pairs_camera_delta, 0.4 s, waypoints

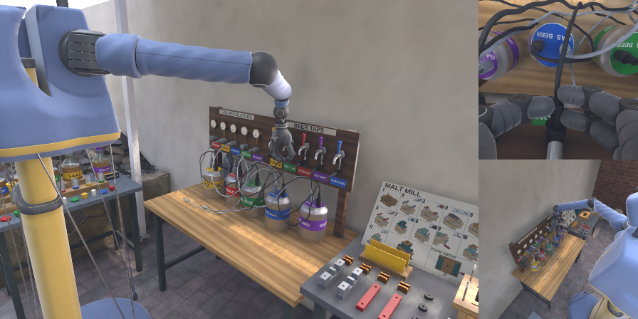R 227 7 1572, 8 92 38, -70 -22 68, 4, tips 0 -16 159, 15 8 162, -15 14 161. Base. Camera 845, 2 -95 -31

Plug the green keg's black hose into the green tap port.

position x=+2 y=+0 z=+3 grip=+21 thumb thumb_x=+0 thumb_y=-8 thumb_z=+1 index index_x=+0 index_y=+17 index_z=-2 middle middle_x=+0 middle_y=+9 middle_z=-2 | base forward=+0 left=+0 turn_left=+0.0
